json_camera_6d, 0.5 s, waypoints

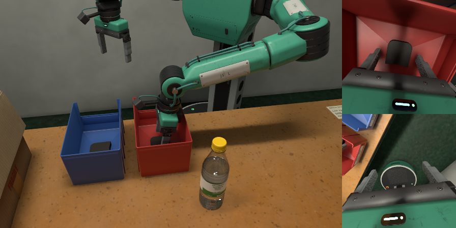R -192 -208 905, 1 79 62, -81 -36 47, 110. L -31 78 828, -18 79 59, -16 -61 77, 86. Camera 607, -1 -79 -61
{"right": {"position": [-0.192, -0.208, 0.905], "rotation": [-0.593, 0.499, -0.632, -0.805, -0.361, 0.470], "gripper": 0.110}, "left": {"position": [-0.031, 0.078, 0.828], "rotation": [-0.971, -0.040, -0.238, -0.164, -0.613, 0.773], "gripper": 0.086}}

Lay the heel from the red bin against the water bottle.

{"right": {"position": [-0.191, -0.209, 0.904], "rotation": [-0.593, 0.498, -0.633, -0.806, -0.361, 0.470], "gripper": 0.110}, "left": {"position": [-0.031, 0.088, 0.837], "rotation": [-0.970, -0.041, -0.239, -0.164, -0.613, 0.773], "gripper": 0.086}}
